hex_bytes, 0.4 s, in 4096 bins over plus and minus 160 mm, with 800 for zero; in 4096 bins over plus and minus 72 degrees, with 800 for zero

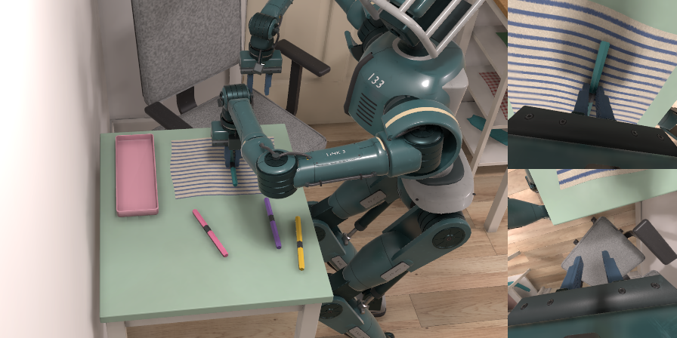R 83 1222 1621, 0 100 0, -99 0 -13, 36. L 16 1274 1380, 0 100 -1, 99 0 12, 13. Base. Camera 1290, 4 68 73, 100 -6 0

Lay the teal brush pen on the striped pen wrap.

800800800800800800AC97FC800806800800800CA3800800800
